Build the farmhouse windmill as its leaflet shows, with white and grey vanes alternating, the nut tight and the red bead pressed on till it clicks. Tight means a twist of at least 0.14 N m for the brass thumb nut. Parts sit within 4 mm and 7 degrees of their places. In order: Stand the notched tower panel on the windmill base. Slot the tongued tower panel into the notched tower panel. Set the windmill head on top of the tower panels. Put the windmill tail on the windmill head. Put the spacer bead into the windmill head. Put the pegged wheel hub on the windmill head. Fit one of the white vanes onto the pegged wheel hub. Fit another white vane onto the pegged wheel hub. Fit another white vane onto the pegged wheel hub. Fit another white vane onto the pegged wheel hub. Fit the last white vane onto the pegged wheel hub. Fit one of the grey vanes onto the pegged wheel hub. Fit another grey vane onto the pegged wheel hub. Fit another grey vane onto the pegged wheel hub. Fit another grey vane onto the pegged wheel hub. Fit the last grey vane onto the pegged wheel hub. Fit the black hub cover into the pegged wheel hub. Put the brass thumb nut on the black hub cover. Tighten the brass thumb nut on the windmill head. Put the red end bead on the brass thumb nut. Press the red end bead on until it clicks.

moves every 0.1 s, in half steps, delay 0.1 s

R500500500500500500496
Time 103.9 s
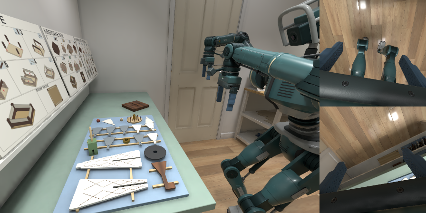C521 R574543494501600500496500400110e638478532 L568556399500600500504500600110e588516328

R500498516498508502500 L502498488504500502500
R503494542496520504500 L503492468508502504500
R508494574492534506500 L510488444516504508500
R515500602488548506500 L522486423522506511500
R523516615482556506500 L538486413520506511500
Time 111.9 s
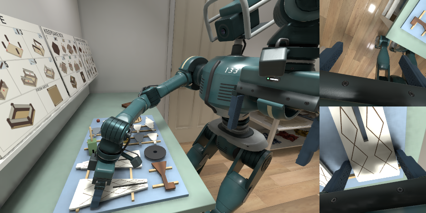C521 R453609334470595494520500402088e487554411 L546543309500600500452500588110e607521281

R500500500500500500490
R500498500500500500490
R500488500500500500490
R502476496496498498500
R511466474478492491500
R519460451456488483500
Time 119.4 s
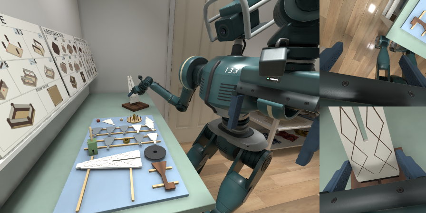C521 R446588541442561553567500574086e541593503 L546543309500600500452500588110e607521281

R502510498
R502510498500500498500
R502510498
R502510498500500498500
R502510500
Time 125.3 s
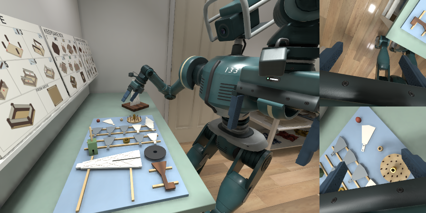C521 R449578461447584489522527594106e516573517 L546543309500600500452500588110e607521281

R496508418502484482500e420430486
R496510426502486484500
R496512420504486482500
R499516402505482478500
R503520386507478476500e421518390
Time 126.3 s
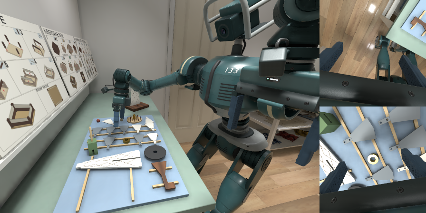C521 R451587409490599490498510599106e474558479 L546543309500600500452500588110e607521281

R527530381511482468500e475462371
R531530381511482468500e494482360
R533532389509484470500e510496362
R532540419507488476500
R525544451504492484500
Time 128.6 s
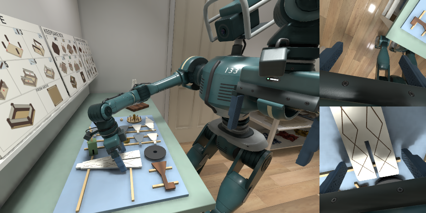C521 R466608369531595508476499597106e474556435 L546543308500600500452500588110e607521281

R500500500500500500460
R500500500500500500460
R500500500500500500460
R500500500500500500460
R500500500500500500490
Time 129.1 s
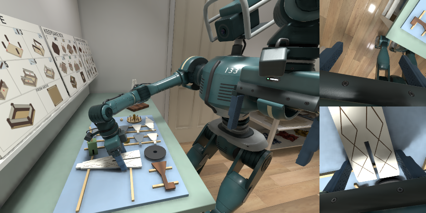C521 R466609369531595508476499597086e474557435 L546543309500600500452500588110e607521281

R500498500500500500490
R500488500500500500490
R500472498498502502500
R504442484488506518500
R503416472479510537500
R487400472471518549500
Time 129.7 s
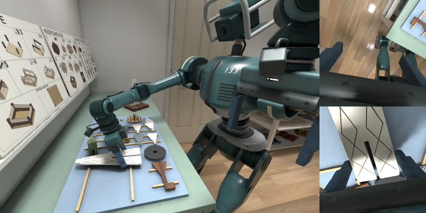C521 R466603368526597504478501598086e473555437 L546543308500600500452500588110e607521281

R468398483465524551500
R444400502461526551500
R424402518461528551500
R413408536465526545500e490470580
R407414551469524541500
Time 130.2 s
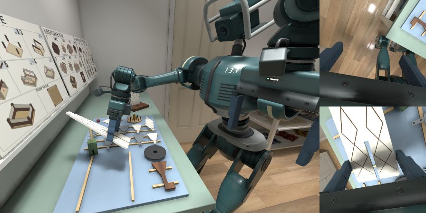C521 R455576366477594473493526596086e468547452 L546543309500600500452500588110e607521281

R406422563473522539500
R408430568475520537500
R410434576477518535500
R416436582481516531500
R418438590485516530500
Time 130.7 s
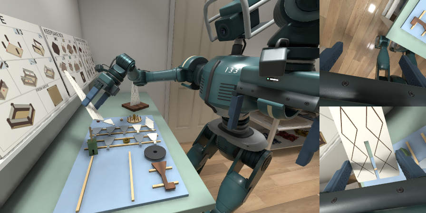C521 R430556382441570459498549587086e469542474 L546543308500600500452500588110e607521281

R422440594485514530500
R427442598487512530500
R433444602489510530500
R439446606491510530500
R443448610493510528500
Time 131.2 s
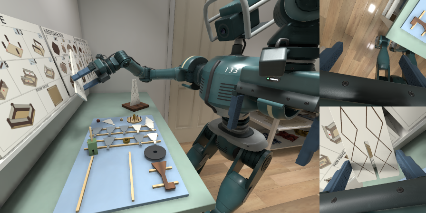C521 R410540407421545459493560580086e476540496 L546543309500600500452500588110e607521281

R447450611495508528500
R453452615497508528500
R459454619499506528500
R465454619501506526500
R473456619503504526500
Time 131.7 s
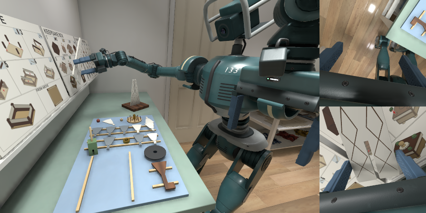C521 R396526437409521464483560578086e490535514 L546543308500600500452500588110e607521281

R479460621505502526500
R485462624507502526500
R493464624509502526500
R501468624511500524500
R509474626513498522500
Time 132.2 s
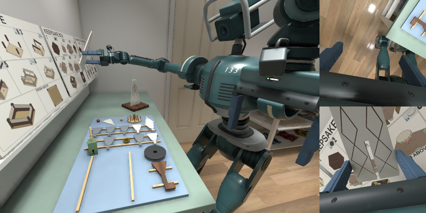C521 R390516469406500466471551581086e506527526 L546543309500600500452500588110e607521281

R517478626517496522500
R527482621519494520500e548468515
R539490617522492515500e548460511
R549494613524490513500
R563506606526486509500
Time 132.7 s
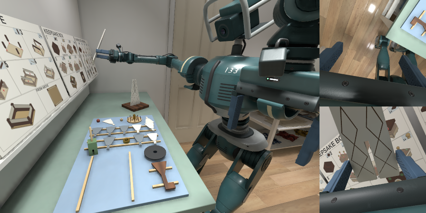C521 R394511499408489462460534585086e520518531 L546543309500600500452500588110e607521281

R573516598528484505500
R584524586530482499500
R594534572532480495500
R604542557532476489500
R611548545530474483500
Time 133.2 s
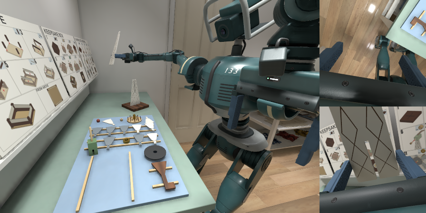C521 R416515528416499445445507583086e532511532 L546543309500600500452500588110e607521281

R619552529527474477500
R616552515525476475500e542462491
R596554503519480477500
R566554496514484482500
R532548495
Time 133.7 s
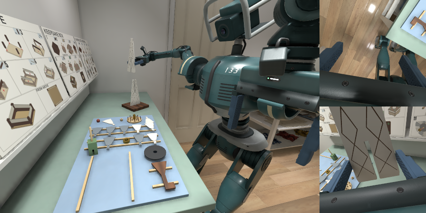C521 R445528537432527432429500571086e544503531 L546543308500600500452500588110e607521281

R510534498502496496500
R500518498
R498506498
hold
hold
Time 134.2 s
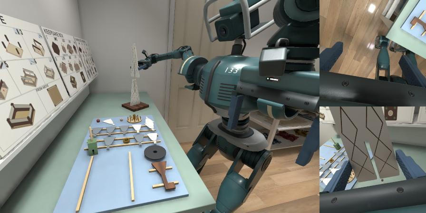C521 R450535536436532430426501568086e544504531 L546543309500600500452500588110e607521281

R498500502
R494504502498500502500
R492506502
R492508504
R494510504
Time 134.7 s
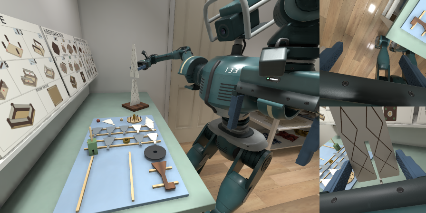C521 R448536537436531430426501568086e543505531 L546543309500600500452500588110e607521281

R498512502
R500510500
R500510498
R500510498
R500512500
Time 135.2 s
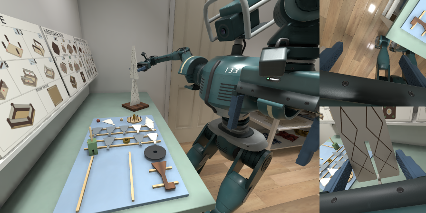C521 R448539537436531430426501568086e542506532 L546543309500600500452500588110e607521281

R500512500
R500512500
R500514500
R500516500
R500520500
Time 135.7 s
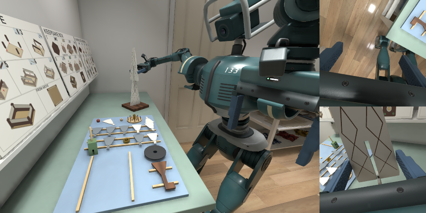C521 R448543537436531430426501568086e542508532 L546543308500600500452500588110e607521281

R502526500
R504534498
R504542496
R506546496
R506548496
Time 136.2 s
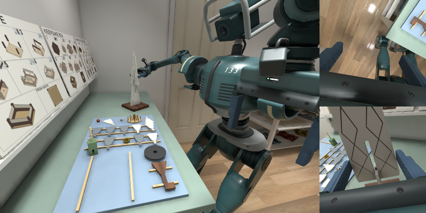C521 R449552536436531430426501568086e542511533 L546543309500600500452500588110e607521281

R504552498
R502552498
R500544500
R500532500
R500516500
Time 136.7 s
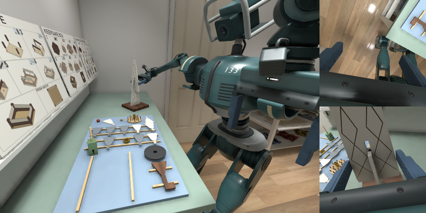C521 R450564536436531430426501568086e541516534 L546543309500600500452500588110e607521281

hold
hold
R500502500
R500506500500498502500
R500508498
R500510498
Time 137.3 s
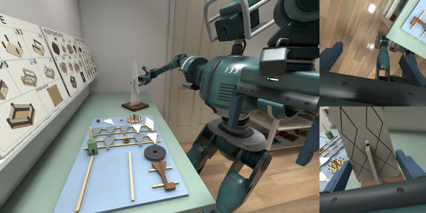C521 R450566536436531429426500567086e540518535 L546543308500600500452500588110e607521281

R500510498
R500510500
R500514500
R500520500
R500532500
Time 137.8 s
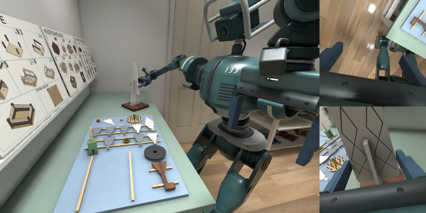C521 R450570536436530429426500567086e539519535 L546543309500600500452500588110e607521281

R500544500
R500550500
R500550500
R500548500e478518499
R500546500e476518499
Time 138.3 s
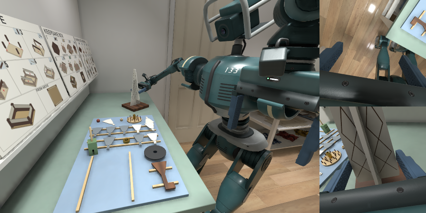C521 R450580536436530429426500567086e535525535 L546543309500600500452500588110e607521281

R500538500
R500528500
R500520502
R500514500
R500508500
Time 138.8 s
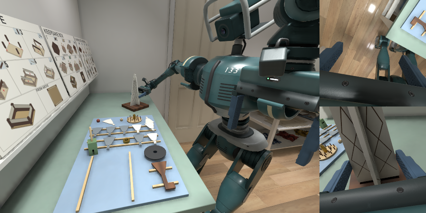C521 R450590536436530429426500567086e530529535 L546543309500600500452500588110e607521281

hold
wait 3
R500502500
R500504500
R500506498
R500506498
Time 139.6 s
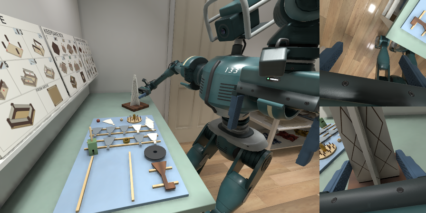C521 R450591536436530429426500567086e530530534 L546543309500600500452500588110e607521281

R500504500
R500504500
R500504500
R500506500
R500506500
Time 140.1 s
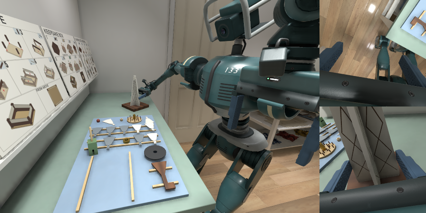C521 R450593536436530429426500567086e529530534 L546543309500600500452500588110e607521281

R500508500
R500510500
R500512500
R500512500
R500508500
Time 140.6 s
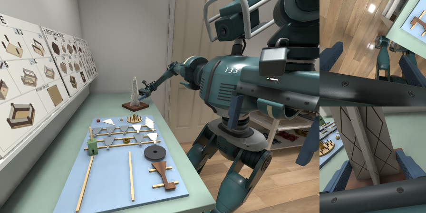C521 R450595536436530429426500567086e528532534 L546543309500600500452500588110e607521281

hold
hold
R500504500500500498516
hold
R500500500
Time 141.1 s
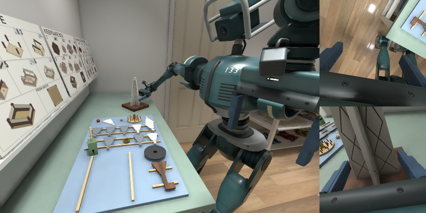C521 R450596536437530429426501567095e527533534 L546543309500600500452500588110e607521281

hold
R502500502
R508498508
R516492518
R527488527
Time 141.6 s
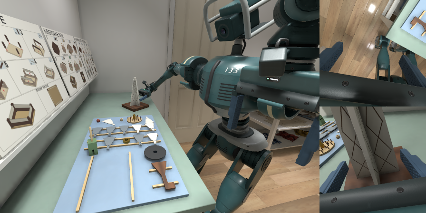C521 R451595537437530429426501567102e527533534 L546543308500600500452500588110e607521281

R533486533
R535484537
R531474537498500502460
R521436535490502510460
R509394534480502517460
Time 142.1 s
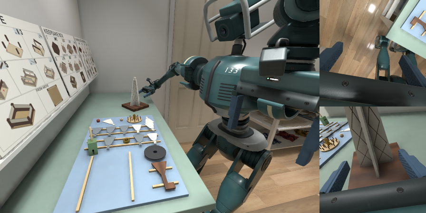C521 R458591545436530429426501567096e531532534 L546543309500600500452500588110e607521281

R501372528474498517460
R496366518470494515463
R488366502468488509500
R480370485466482503500
R467384459468474493500
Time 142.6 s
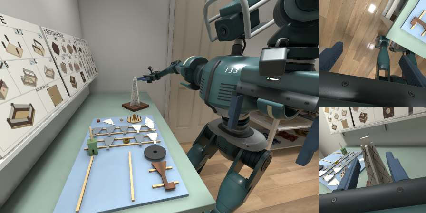C521 R458559551436506423423508564051e532529535 L546543309500600500452500588110e607521281

R456398437474470487500
R446418417479468481500
R443436403485466474500
R443452395491466472500
R445464389495468470500
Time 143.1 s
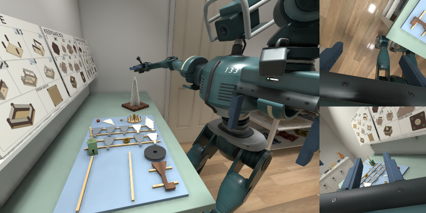C521 R445533531461497408413534535041e523523532 L546543309500600500452500588110e607521281

R449476385501470470500
R453484381507470470500
R459492381511472470500
R463500379513476472500
R469506379517478474500
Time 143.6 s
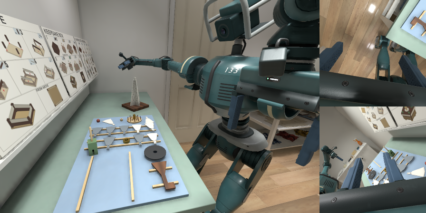C521 R433528500489509401419557515041e511524528 L546543308500600500452500588110e607521281

R473510377521478473500
R477516377523478473500
R481522376525480473500
R487526378529482477500
R491530378531482479500
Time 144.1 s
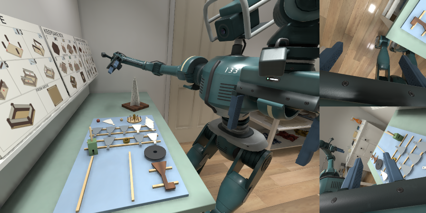C521 R428533467513530406433573514041e495533519 L546543309500600500452500588110e607521281

R495536382534484481500
R499542382538484483500
R503544386540486487500
R507548386542486491500
R509552390544488495500
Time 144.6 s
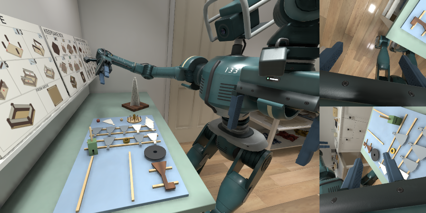C521 R428542438531554422440575528041e479536501 L546543309500600500452500588110e607521281

R511556392546488499500e458486417
R511558392548488505500
R511558396550490513500
R509560396553490521500
R505556398551490529500
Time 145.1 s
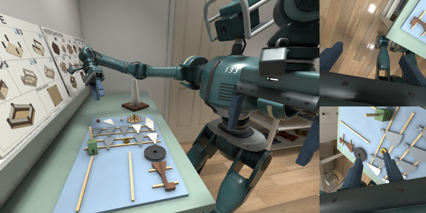C521 R431557409537582456435556550041e468533477 L546543308500600500452500588110e607521281

R497546398551490539500
R491538406545490547500
R490536428533492541500
R491538456519494530500
R491536480
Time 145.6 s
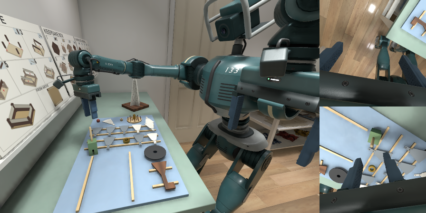C521 R431570383504600498418505557041e466528448 L546543308500600500452500588110e607521281

R498530494502500504500
R500518500
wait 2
R500500500
hold
R498504498
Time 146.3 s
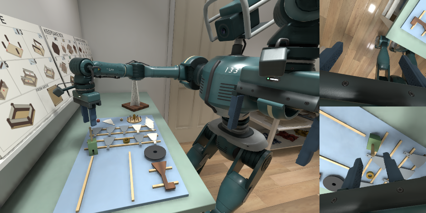C521 R430576381500600500418500557041e467529446 L546543309500600500452500588110e607521281

R498512498
R498530498
R498546500
R500556500
R500554500
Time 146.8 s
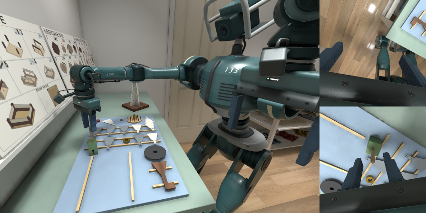C521 R430583381501600500418500557041e467532446 L546543308500600500452500588110e607521281

R500548500
R500540500
R500528500
R500516500
R500508500
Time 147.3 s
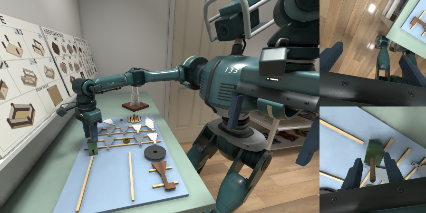C521 R430594381501600500418500557041e467538446 L546543308500600500452500588110e607521281

R500504500500500500460
hold
hold
hold
hold
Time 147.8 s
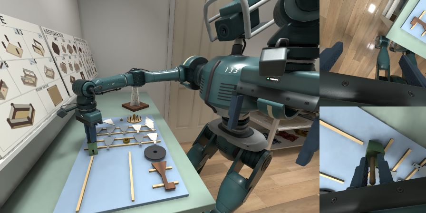C521 R430594381501600500418500557019e467538446 L546543309500600500452500588110e607521281

hold
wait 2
R500496500
R500488500
R500476506
R505464536494508500500
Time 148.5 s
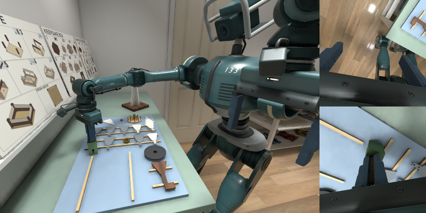C521 R430594381501600500418500557007e467538446 L546543309500600500452500588110e607521281

R512454568488516500500
R515452596482522502500
R517454604480522501500
R517456610480524501500
R515456610480524501500
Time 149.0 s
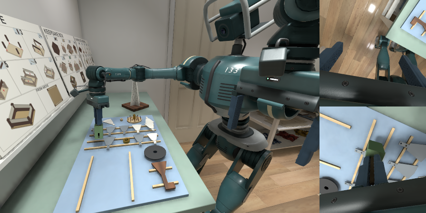C521 R432582399498599488427506568007e467536472 L546543309500600500452500588110e607521281

R515456612478524501500
R513454610478524501500
R511454610478524501500
R511456612478524503500
R511456610478524503500
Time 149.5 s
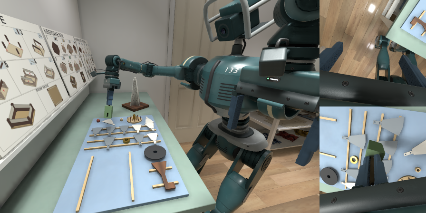C521 R435571426493596472441519579007e482533505 L546543309500600500452500588110e607521281

R511454610476524503500
R511456610476524503500
R511456612476524503500
R511458610476522505500e597488549
R509458610476522507500
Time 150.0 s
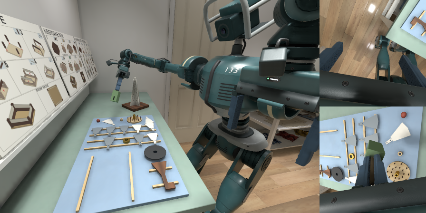C521 R438559455482587455459535584007e508527527 L546543309500600500452500588110e607521281

R511460612474524507500
R513462614474524505500
R515462614474522507500
R515462612474520509500
R517464614472522509500e558520506
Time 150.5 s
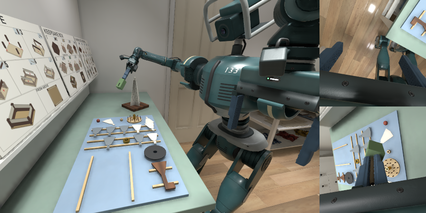C521 R441547488465572440476555580007e531526535 L546543309500600500452500588110e607521281

R519466614472522511500e548524505
R523470613472520511500e540524501
R525472613472518513500e532524499
R527472613470518515500e526526497
R529478607472518513500e516524498
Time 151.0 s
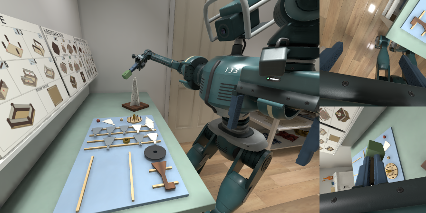C521 R446538519446550432484573567007e544532536 L546543309500600500452500588110e607521281

R526502579480512509500
R517528544490506504500
R510534518
R508528508
R504516504
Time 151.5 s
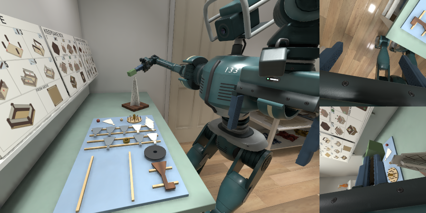C521 R451539537437536431485581556007e547538535 L546543309500600500452500588110e607521281

hold
hold
hold
hold
R500504500
R502508502500500502500
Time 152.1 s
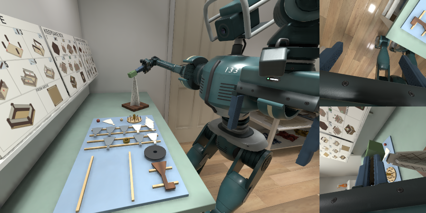C521 R452542538437536431485581557007e548538535 L546543309500600500452500588110e607521281

R504510504
R504510504
R502508504500498500500
R502506504
R500506502
